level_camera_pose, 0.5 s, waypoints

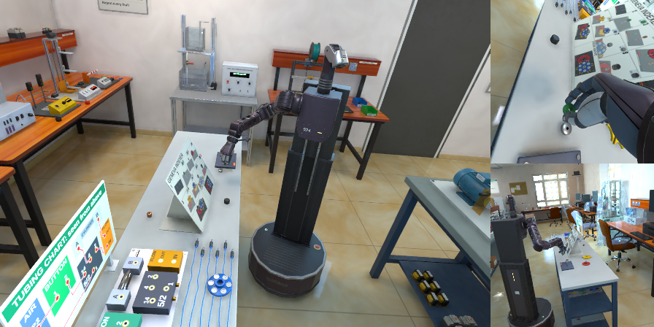R -26 789 1338, 0 100 4, -46 4 -89, 13, tips 10 30 105, 19 56 105, 2 55 104, -8 34 56, -18 33 50. Base. Camera 868, 4 51 86, 100 -9 0
R494697584500600504454504411013t500500500i500500500m500500500r500500500l500500500 B500500500

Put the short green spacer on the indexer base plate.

R491699612500600505449504414000t501516495i499495499m501490496
